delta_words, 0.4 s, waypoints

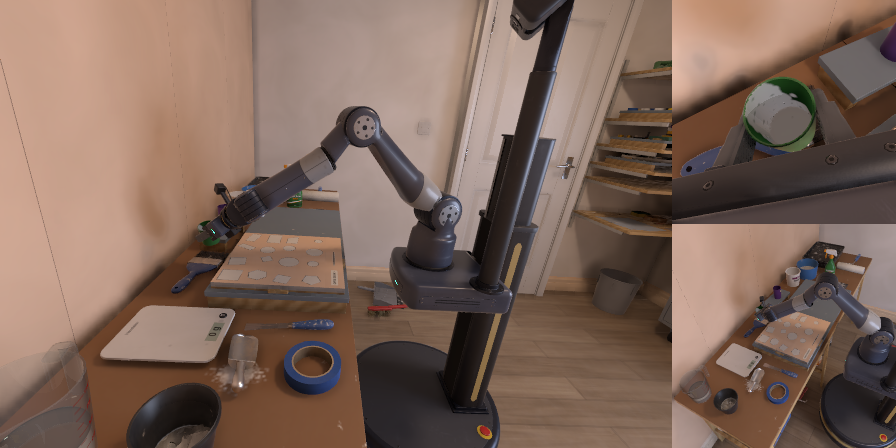R -355 356 850, -71 55 45, 37 -26 89, 53. Base. Camera 484, 2 34 94, 100 -7 0

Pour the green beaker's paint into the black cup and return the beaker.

R left 20 away 100 tipnear 8 cw 16 tipleft 3 close 4 B500500500
